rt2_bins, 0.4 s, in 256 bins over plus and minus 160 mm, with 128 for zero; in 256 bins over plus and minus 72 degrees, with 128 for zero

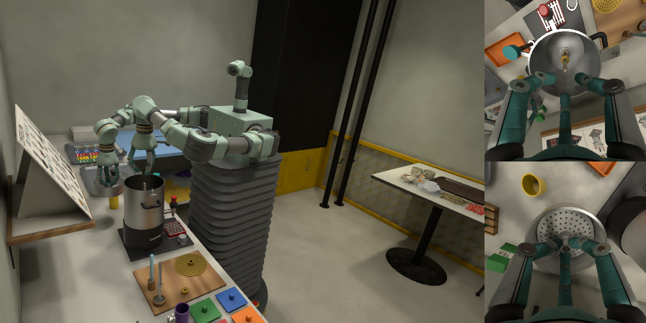R 551 -213 957, 0 0 -100, 13 99 0, 11, tips 0 -13 146, 13 7 146, -11 6 146. L 480 5 1095, 0 0 -100, 0 100 0, 35, tips 0 26 147, 22 -13 146, -22 -13 147. Base. Camera 909 1035 1573, -63 -69 -35, -77 63 12

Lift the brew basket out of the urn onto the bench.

0 127 128 50 128 128 126 254 128 128 128 128 128 128 128 128 128 127 128 128 128 128 128 192 128 128 128 128 128 128 128 128 128 128 128 128
